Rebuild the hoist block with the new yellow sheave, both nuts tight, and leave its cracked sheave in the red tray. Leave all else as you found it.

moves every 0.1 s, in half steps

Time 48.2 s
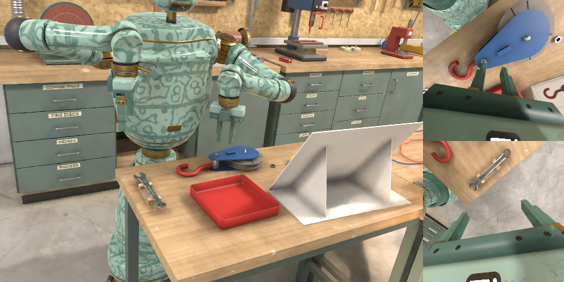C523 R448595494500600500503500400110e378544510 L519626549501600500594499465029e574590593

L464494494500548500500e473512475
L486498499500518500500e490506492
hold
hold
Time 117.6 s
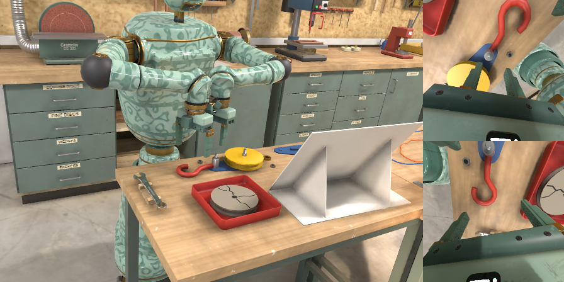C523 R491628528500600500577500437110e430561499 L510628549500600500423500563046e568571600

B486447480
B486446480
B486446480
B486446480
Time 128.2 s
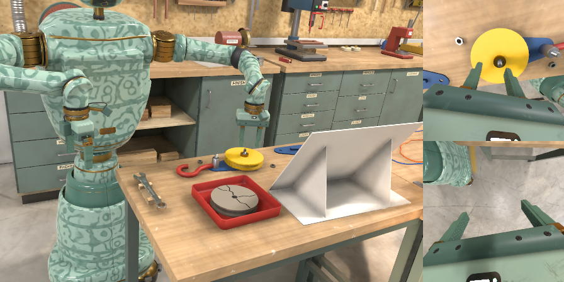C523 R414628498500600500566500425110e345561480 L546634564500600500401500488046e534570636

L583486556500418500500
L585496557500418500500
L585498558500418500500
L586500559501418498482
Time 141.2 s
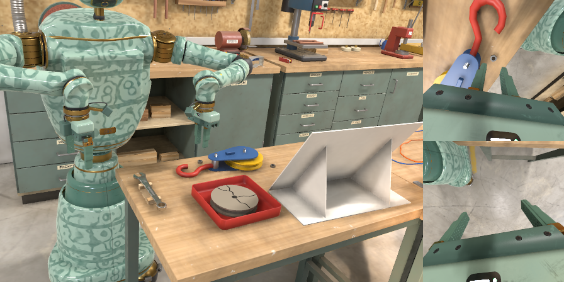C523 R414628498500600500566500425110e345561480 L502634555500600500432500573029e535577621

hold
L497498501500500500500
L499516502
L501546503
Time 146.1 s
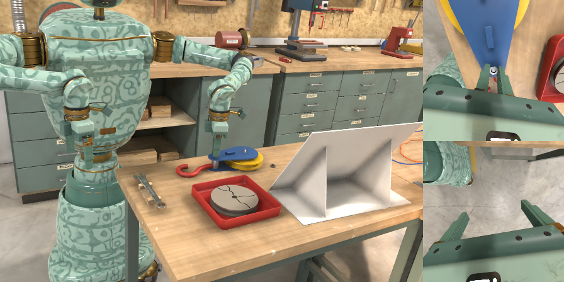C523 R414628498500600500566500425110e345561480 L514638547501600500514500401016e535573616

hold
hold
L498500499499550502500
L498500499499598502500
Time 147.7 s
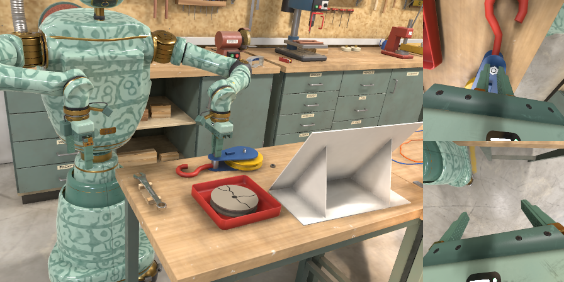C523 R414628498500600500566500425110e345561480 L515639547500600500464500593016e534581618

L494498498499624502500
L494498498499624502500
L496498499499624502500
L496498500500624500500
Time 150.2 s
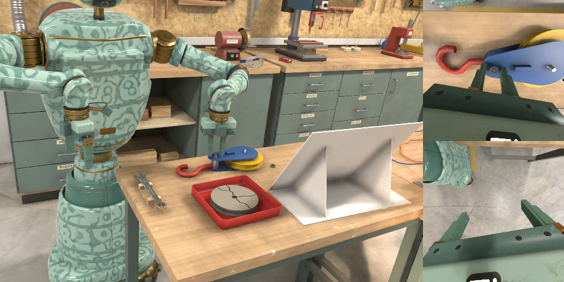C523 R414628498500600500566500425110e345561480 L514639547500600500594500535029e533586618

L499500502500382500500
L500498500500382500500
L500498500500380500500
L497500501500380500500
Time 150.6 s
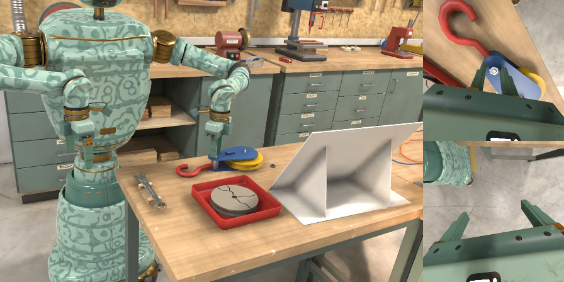C523 R414628498500600500566500425110e345561480 L514639547500600500533500594029e533583618

L499498502500380500500
L500498500500380500500
L500498500500382500500
L499500502500382500500
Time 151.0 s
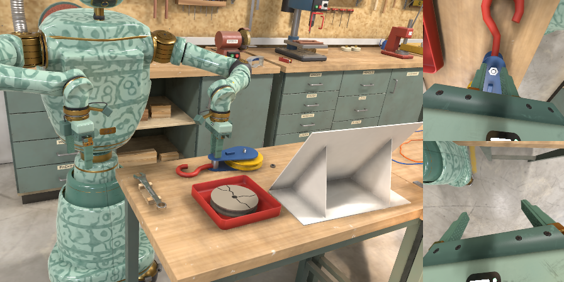C523 R414628498500600500566500425110e345561480 L514639547500600500450500586029e534580617

L499498502500380500500
L499500502500380500500
L498500499500380500500
L500498500500382500500
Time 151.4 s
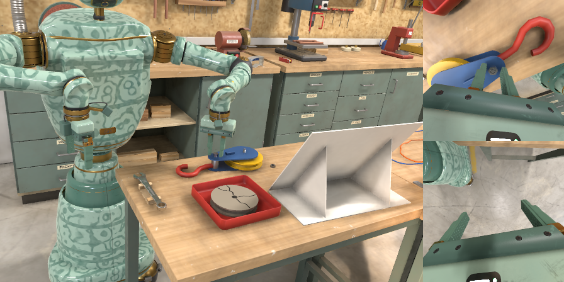C523 R414628498500600500566500425110e345561480 L514639547500600500404500527029e534578617

L500498500500382500500
L499498502500380500500
L497500501500380500500
L497500501499380502500
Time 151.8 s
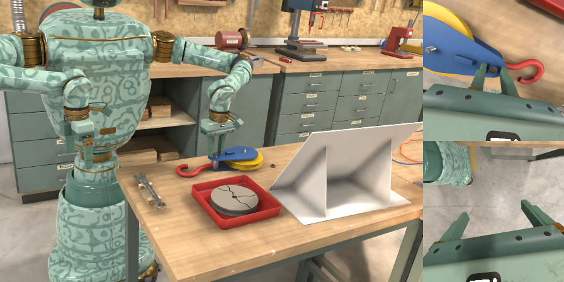C523 R414628498500600500566500425110e345561480 L514639547500600500424500435029e535576617

L500498500499380502500
L500498500500380500500
L500498500500390500500
L499500502500430500500
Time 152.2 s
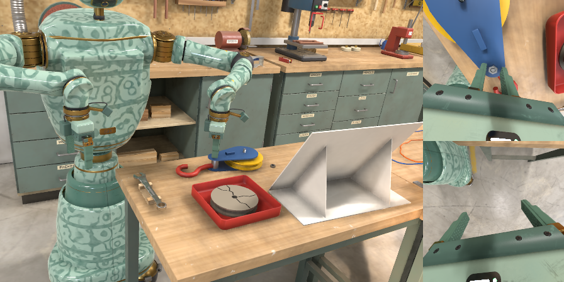C523 R414628498500600500566500425110e345561480 L514639547500600500495500400029e535574616

L499500502
L498500499500496500500
L498498499
hold
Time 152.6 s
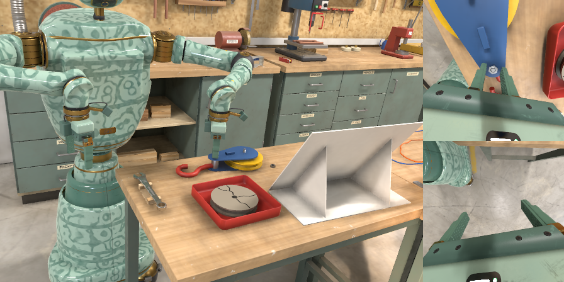C523 R414628498500600500566500425110e345561480 L514639547500600500500500400029e535573616

L499498502500500500471
hold
hold
hold
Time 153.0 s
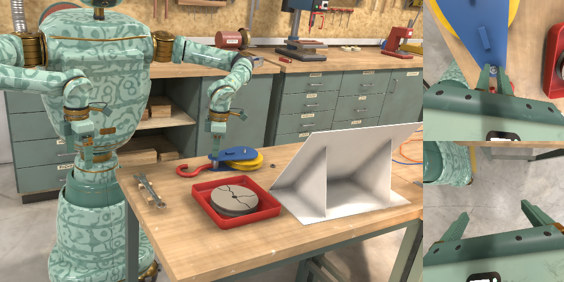C523 R414628498500600500566500425110e345561480 L514639547500600500500500400016e535573616

L500500500500508500500
L500500500500550500500
L500500500500594500500
L500500500500616500500
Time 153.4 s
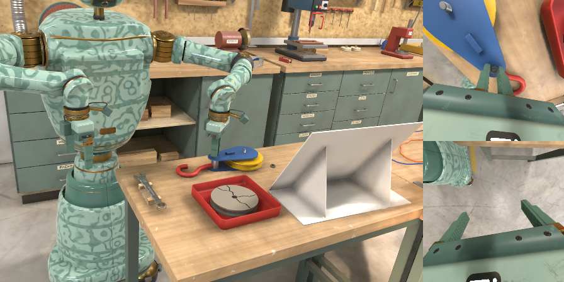C523 R414628499500600500566500425110e345561480 L514639547500600500456500410016e535574616

L501500498499620502500
L501500498499622502500
L501500498498622499500
L499500497498622499500
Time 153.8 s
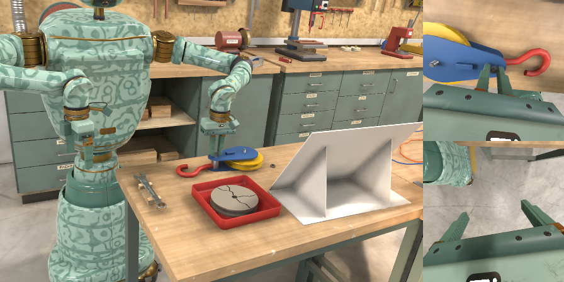C523 R414628499500600500566500425110e345561480 L515639548500600500403500476016e535577617

L499500497498622499500
L497500497498622499500
L497500497500622500500
L497500497499622502500
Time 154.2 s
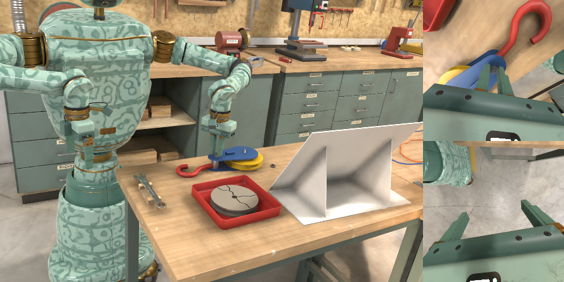C523 R414628499500600500566500425110e345561480 L515639547500600501414500551016e534579617

L495500496499622502500
L494498498499622502500
L494498498499622502500
L494498500499624502500
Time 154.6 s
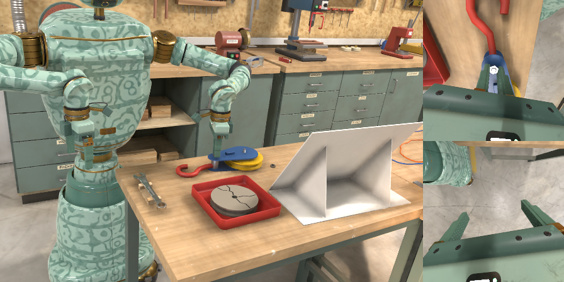C523 R414628498500600500566500425110e345561480 L515639547500600500495500600016e534582618

L494498500499624502500
L494498500499622502500
L496498500499622502500
L495498502500622500500
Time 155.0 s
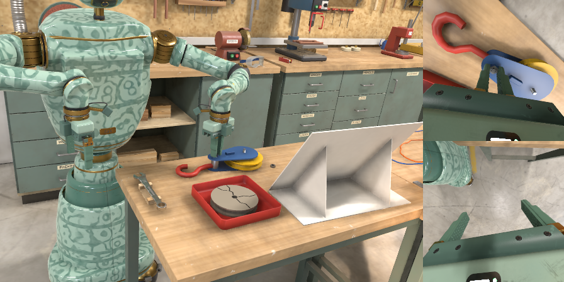C523 R414628498500600500566500425110e345561480 L515639547500600500575500567016e533585618

L495498502500622500500
L497498503502622501500
L497498503502622501500
L499498504502622501500
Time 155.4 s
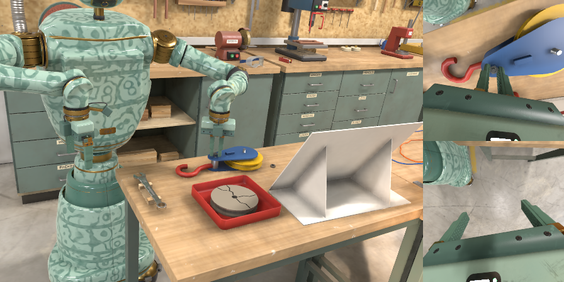C523 R414628498500600500566500425110e345561480 L514639547500600500599500485016e532588618

L499498502500614500500
L501498503500574500500
hold
hold
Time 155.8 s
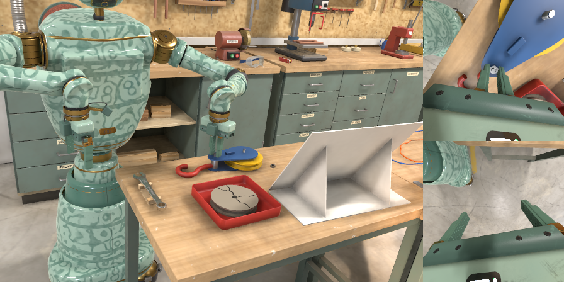C523 R414628498500600500566500425110e345561480 L514639547500600500583500444016e531590618

hold
L501498503500500500513
hold
hold
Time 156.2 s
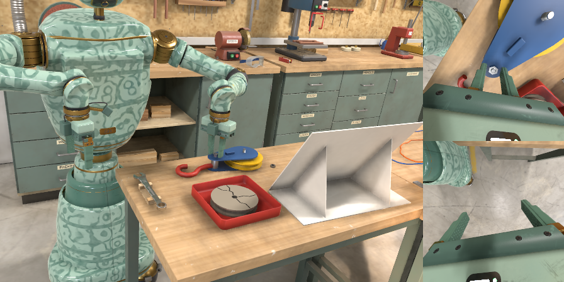C523 R414628499500600500566500425110e345561480 L514639547500600499583500444029e532589618

hold
L500500500501474498500
L500500500500428500500
L499498502500394500500
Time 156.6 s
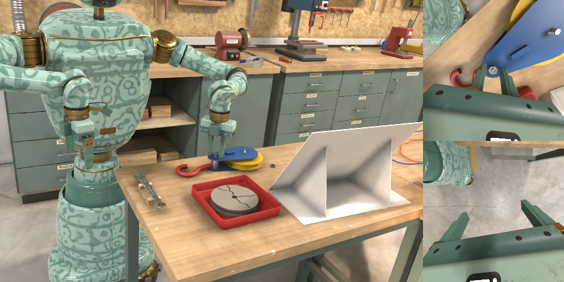C523 R414628498500600500566500425110e345561480 L514639547500600500597500475029e532589618

L499498502500382500500
L499498502500380500500
L500500500500380500500
L500500500500380500500
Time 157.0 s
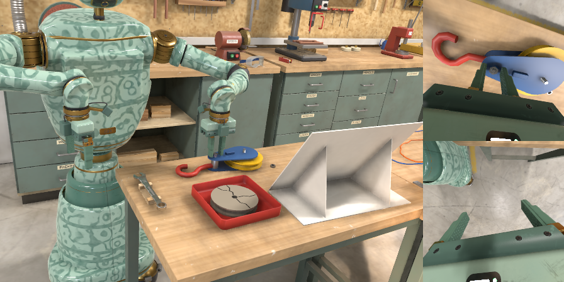C523 R414628498500600500566500425110e345561480 L514639547500600500587500549029e533585618

L500498500500382500500
L499498502500382500500
L497498501500380500500
L500500500500380500500
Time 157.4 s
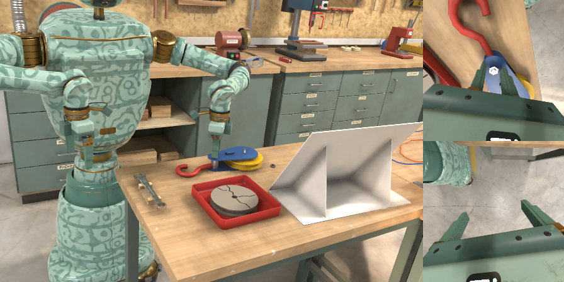C523 R414628498500600500566500425110e345561480 L514639547500600500508500600029e534583618

L500500500500380500500
L499498502500382500500
L497498501500382500500
L500498500500380500500
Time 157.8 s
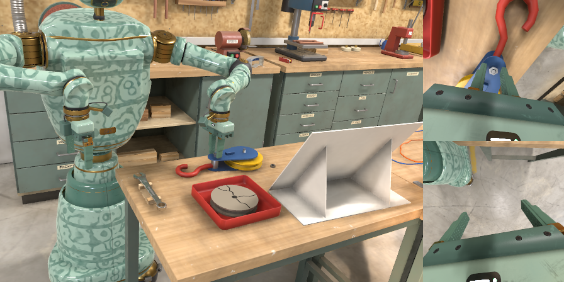C523 R414628498500600500566500425110e345561480 L514639547500600500429500570029e534580617

L500500500500380500500
L499500502500380500500
L499500502500380500500
L499498502500380500500
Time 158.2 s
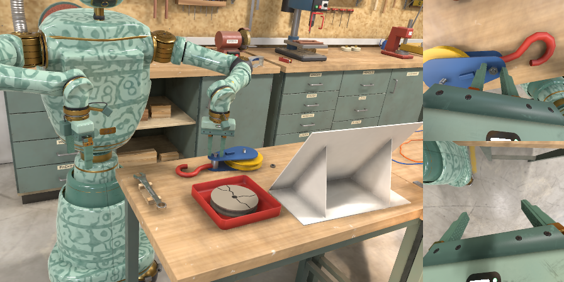C523 R414628498500600500566500425110e345561480 L514639547501600500400501490029e535578617

L500498500499382502500
L498498499499382502500
L497500501500380500500
L499498502500380500500
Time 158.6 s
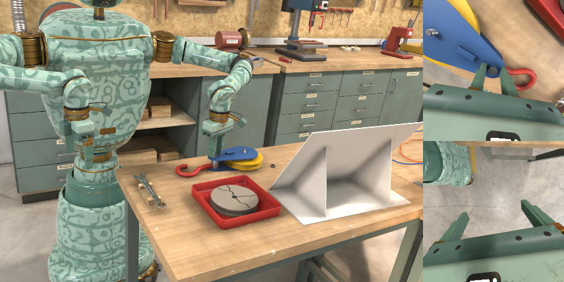C523 R414628498500600500566500425110e345561480 L514639547500600500443500418029e535575617

L499498502500382500500
L500498500500408500500
L498500499500454500500
L500500500500486500500
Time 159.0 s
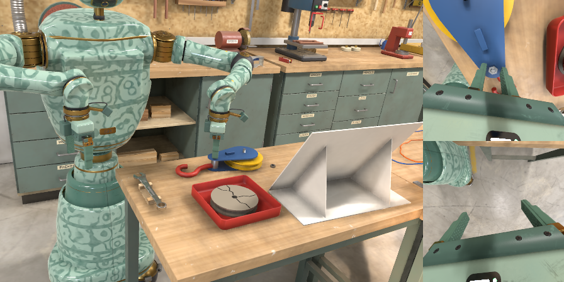C523 R414628498500600500566500425110e345561480 L514639547500600500493500400029e535574616

hold
hold
L499498502500502500471
hold
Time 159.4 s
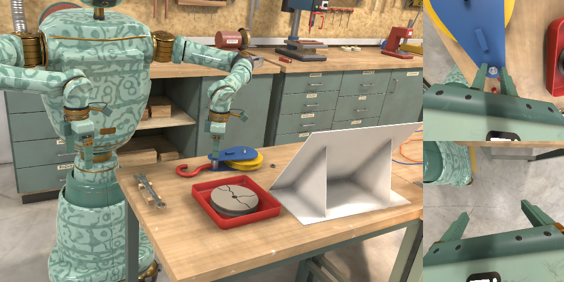C523 R414628498500600500566500425110e345561480 L514639547500600500493500400017e535574616

hold
hold
L500498500500526500500
L500498500500572500500
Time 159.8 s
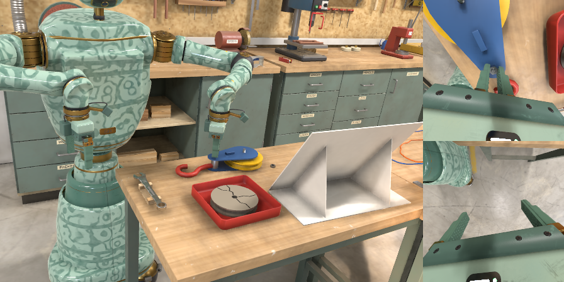C523 R414628498500600500566500425110e345561480 L514639547500600500479500402016e535574616

L500500500500606500500e500502500
L500498500500618500500
L500498500500620500500
L498498499500620500500
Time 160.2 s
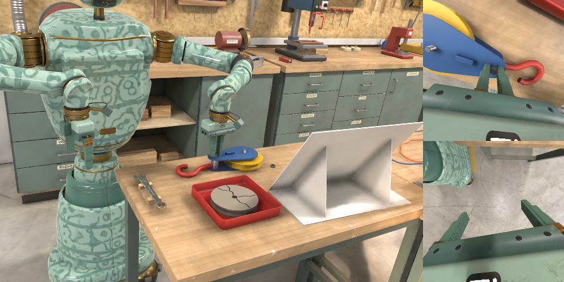C523 R414628498500600500566500425110e345561480 L514639547500600500413500451016e535575617

L498498499500618500500
L498498499500618500500
L498498499500620500500
L498498499500620500500
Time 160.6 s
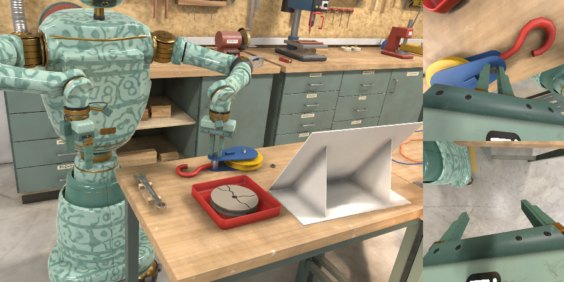C523 R414628499500600500566500425110e345561480 L514639547500600500407500536016e535578617

L498498499500620500500
L498498499499620502500
L498498499499620502500
L498498499500618500500
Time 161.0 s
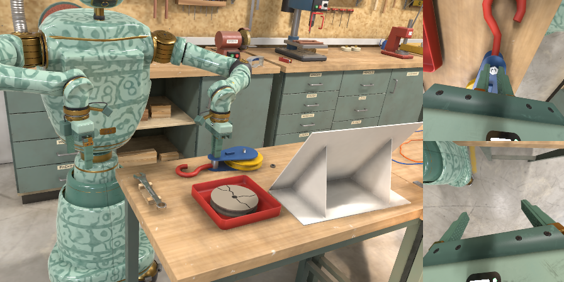C523 R414628498500600500566500425110e345561480 L515639547500600500467500594016e534580617

L498498499500620500500
L498498499500620500500
L498498499500620500500
L498498499500620500500
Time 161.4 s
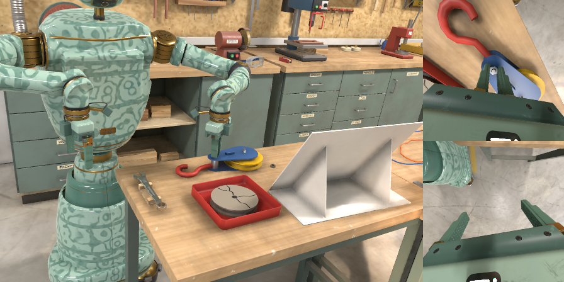C523 R414628498500600500566500425110e345561480 L514639547500600500542500591016e533583617

L498498499500620500500
L498498499500620500500
L500498500499618502500
L500498500499618502500
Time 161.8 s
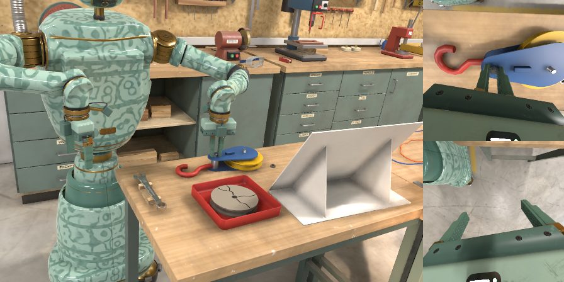C523 R414628498500600500566500425110e345561480 L514639547500600500599500516016e533586618

L500498500500620500500
L500498500500620500500
L500498500500592500500
L500498500500546500500
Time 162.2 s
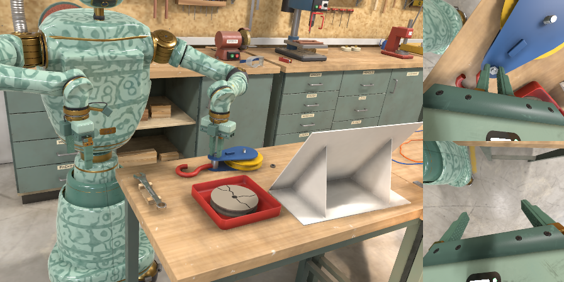C523 R414628498500600500566500425110e345561480 L514639547500600500584500446016e532588618

L500498500500514500500
hold
hold
L500498500500498500513
hold
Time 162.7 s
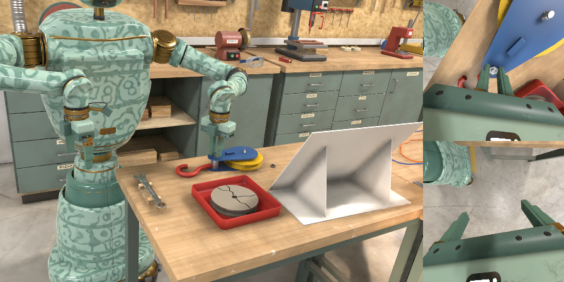C523 R414628498500600500566500425110e345561480 L514639547500600500583500444022e532589618

hold
hold
L499500502500474500500
L499500502500428500500
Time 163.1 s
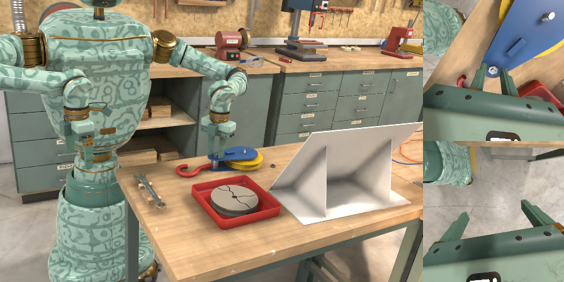C523 R414628498500600500566500425110e345561480 L514639547500600500584500446029e532588618

L499498502500394500500
L500498500500382500500
L500498500498382499500
L499500502500380500500
